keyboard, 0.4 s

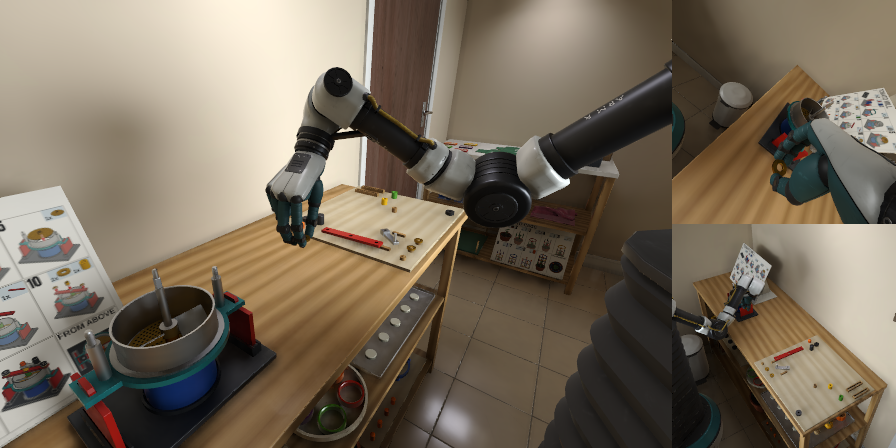R -53 246 492, 1 100 0, -48 0 -88, 17, tips 16 29 124, 23 61 125, 7 61 126, -10 42 57, -22 42 51. Base. Camera 425, 1 41 91, 100 -2 0

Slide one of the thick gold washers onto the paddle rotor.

> a69 r30 s63 e10 x15 thumb 0 3 0 index 0 -2 -1 middle -1 -2 -1
